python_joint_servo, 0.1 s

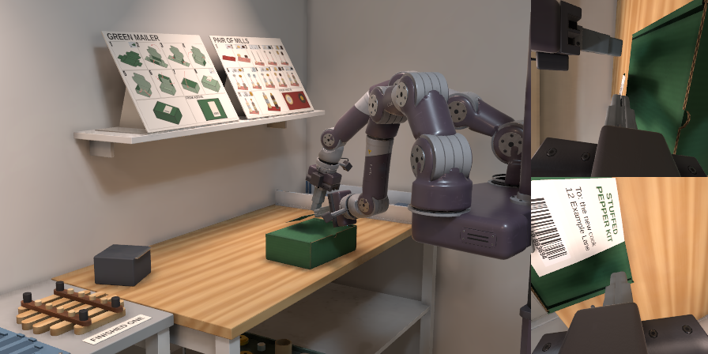R joints -9 62 -5 73 -2 33 -82, 637 -102 125, 27 2 -96, 96 5 27, 0. L joints -31 35 55 80 22 -63 -94, 555 -21 132, 94 -18 -30, -30 6 -95, 0. Torso joints 792. Base. Camera -623 1432 574, 68 -71 -18, -72 -69 0
right.servo_j([-0.159, 1.089, -0.079, 1.282, -0.042, 0.571, -1.435])
right.gripper.move(0.000)
left.servo_j([-0.541, 0.605, 0.960, 1.398, 0.381, -1.097, -1.640])
left.gripper.move(0.000)
torso.move(0.792)
base.move(0.000, 0.000, 0.000)

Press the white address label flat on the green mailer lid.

left.servo_j([-0.575, 0.653, 0.985, 1.378, 0.420, -1.149, -1.624])
